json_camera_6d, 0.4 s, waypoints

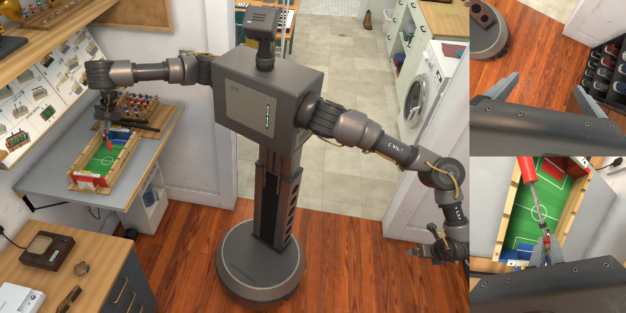R -598 -119 1520, -32 78 53, -84 2 -54, 11. L 739 376 1276, 14 35 93, 99 -1 -15, 110. Base. Camera 2074, -2 -72 -70
{"right": {"position": [-0.598, -0.119, 1.520], "rotation": [0.434, 0.621, -0.652, -0.842, 0.024, -0.538], "gripper": 0.011}, "left": {"position": [0.739, 0.376, 1.276], "rotation": [0.046, -0.937, 0.346, 0.989, -0.006, -0.149], "gripper": 0.110}, "base": [0.000, 0.000, 0.000]}

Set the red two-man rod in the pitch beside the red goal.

{"right": {"position": [-0.600, -0.065, 1.484], "rotation": [0.784, 0.419, -0.459, -0.600, 0.318, -0.734], "gripper": 0.000}, "left": {"position": [0.739, 0.375, 1.276], "rotation": [0.046, -0.937, 0.346, 0.989, -0.007, -0.149], "gripper": 0.110}, "base": [0.000, 0.000, 0.000]}
